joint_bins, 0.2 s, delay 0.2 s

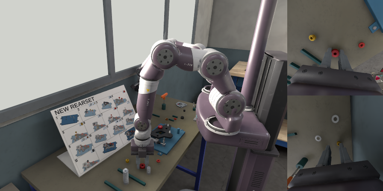R joints 17 51 20 69 0 41 92, 528 -333 51, 0 0 -100, 94 -34 0, 29. L joints 13 29 37 105 -1 8 93, 366 258 19, 0 0 -100, -97 -26 0, 25. Torso joints 734. Base. Camera 204 871 623, 23 -89 -39, -97 -25 0

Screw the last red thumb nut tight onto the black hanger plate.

128 129 128 127 128 128 128 78 114 105 122 143 127 140 147 0 128 128 128 128
